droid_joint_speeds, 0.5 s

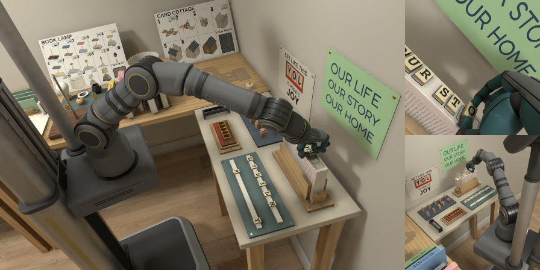R joints 31 46 -12 66 42 39 -52, 578 -325 145, 5 -1 -100, 98 -19 5, 8, tips 14 24 91, 15 52 91, 6 38 53. Torso joints 524. Base. Camera 183 -730 713, 19 74 -65, 92 -37 -15

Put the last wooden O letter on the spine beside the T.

[0.01, 0.01, 0.01, 0.01, 0.01, -0.02, -0.01, 0.86, -0.001, -0.017, 0.004, -0.003, 0.015, 0.005, 0.000, 0.000, 0.000, 0.000, 0.000, 0.000, 0.000]
